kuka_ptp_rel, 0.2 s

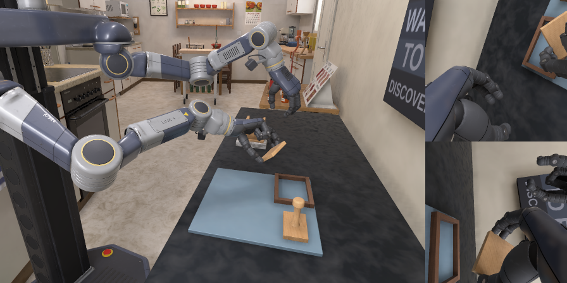R joints -18 62 -66 61 -2 -45 16, 598 244 140, 75 -4 -67, 33 89 31, 63, tips 15 7 125, 24 85 125, 6 85 125, -10 42 56, -22 41 51. L joints 45 84 -59 69 53 -94 -6, 596 382 236, -19 37 -91, -95 16 26, 37, tips 15 -21 125, 23 -73 125, 7 -73 126, -10 -40 66, -21 -39 59. Torso joints 490. Camera 751 -496 477, -38 84 -39, 91 42 2

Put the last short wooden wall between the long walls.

R: PTP_REL {A1 -0.95, A2 1.74, A3 -2.22, A4 -1.81, A5 -0.62, A6 4.19, A7 -3.46}
R: GRIP(48.3)
R: SET_little({little_x -0.5, little_y 1.0, little_z 0.2})
L: PTP_REL {A1 -6.21, A2 3.97, A3 -2.49, A4 -5.60, A5 -1.44, A6 -2.32, A7 7.22}
L: GRIP(37.2)
SET_torso({t1 -1.7})
